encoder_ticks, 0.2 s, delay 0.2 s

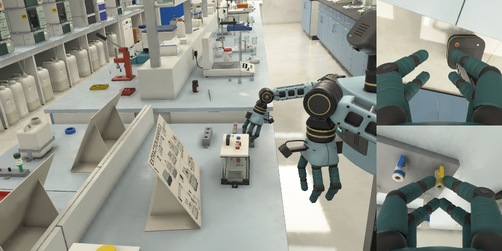R joints 109 129 -117 114 -99 60 73, 312 -544 46, 42 3 -91, -7 100 0, 6, tips 18 -11 130, 19 12 130, -19 5 128, -19 -5 128. L joints 136 73 -107 111 -67 111 -50, 382 331 317, 0 0 -100, 0 -100 0, 30, tips 19 23 131, 19 -23 131, -19 -23 131, -19 23 131. Torso joints 641. Base. Camera 720 1002 798, -7 -92 -39, -99 11 -7
3292,3521,711,3348,924,2733,2874,6,18,-11,130,19,12,130,-19,5,128,-19,-5,128,3600,2880,829,3306,1281,3310,1476,30,19,23,131,19,-23,131,-19,-23,131,-19,23,131,641,0,0,2048

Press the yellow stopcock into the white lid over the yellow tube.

3283,3522,771,3376,941,2781,2894,0,19,7,120,19,-17,113,-19,-17,113,-19,18,113,3600,2880,829,3306,1281,3310,1476,30,19,23,131,19,-23,131,-19,-23,131,-19,23,131,641,0,0,2048
